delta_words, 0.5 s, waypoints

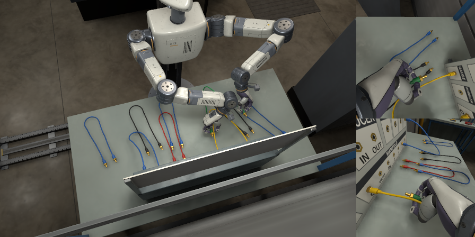R 214 1296 468, 15 89 -42, -99 11 -12, 1, tips 18 36 105, 18 60 108, 6 45 63, -10 42 56, -22 42 51. L 378 1241 563, -24 66 -71, -78 -56 -26, 4, tips 19 -33 107, 18 -57 109, 6 -46 62, -10 -43 56, -22 -42 51. Base. Camera 1350, 2 92 39, 100 -2 0

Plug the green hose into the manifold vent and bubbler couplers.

R left 36 up 22 near 85 tipaway 5 ccw 7 tipright 15 close 1t501509496i502488495m500501499r500502499l500500500 L left 53 down 10 near 93 tipaway 5 cw 6 tipleft 5 close 4t502480487i506523482m500500500r500500500l500500500 B500500500
